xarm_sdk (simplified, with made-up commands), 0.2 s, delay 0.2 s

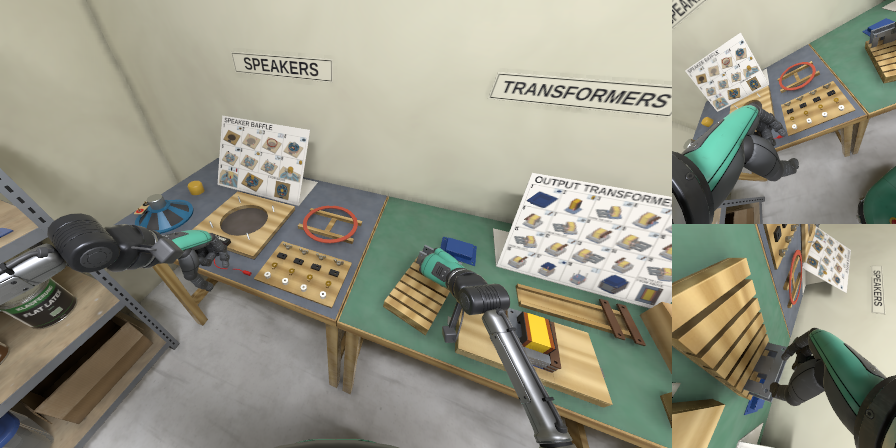R 502 -284 100, 57 -51 -64, 65 76 -3, 26, tips 15 18 124, 15 75 126, 6 43 74, -10 40 66, -21 39 60. L 397 244 229, -4 -17 -98, -97 26 -1, 26, tips 15 -18 125, 15 -75 126, 6 -43 74, -10 -40 66, -22 -39 60. Base. Head 0 42. Camera 88 0 649, 74 0 -68, 0 -100 0
right.set_servo_cartesian([501.7, -283.5, 99.9, -177.7, 49.9, 141.3])
right.set_gripper_position(226)
right.move_thumb(14.9, 18.5, 124.2)
right.move_index(15.0, 74.9, 125.6)
right.move_middle(6.2, 43.1, 73.9)
right.move_ring(-9.9, 40.0, 66.2)
right.move_little(-21.0, 39.2, 59.6)
left.set_servo_cartesian([396.7, 243.9, 229.1, -179.5, -10.1, -105.0])
left.set_gripper_position(230)
left.move_thumb(15.5, -18.3, 124.5)
left.move_index(15.2, -75.2, 125.7)
left.move_middle(6.0, -43.2, 74.0)
left.move_ring(-9.7, -40.0, 65.7)
left.move_little(-21.5, -38.8, 59.6)
base.move(0.0, 0.0, 0.0)
head.move(-0.1, 42.0)

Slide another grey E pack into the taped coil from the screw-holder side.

right.set_servo_cartesian([521.1, -274.0, 68.3, -179.6, 51.8, 140.9])
right.set_gripper_position(227)
right.move_thumb(15.1, 18.1, 124.2)
right.move_index(14.9, 74.9, 125.6)
right.move_middle(6.2, 43.2, 73.4)
right.move_ring(-9.9, 40.0, 66.3)
right.move_little(-21.5, 39.2, 59.0)
left.set_servo_cartesian([396.6, 243.9, 229.1, -179.5, -10.2, -105.0])
left.set_gripper_position(229)
left.move_thumb(15.4, -18.5, 124.5)
left.move_index(15.1, -74.9, 125.7)
left.move_middle(5.8, -43.0, 73.9)
left.move_little(-21.4, -38.8, 59.6)
base.move(0.0, 0.1, 0.0)
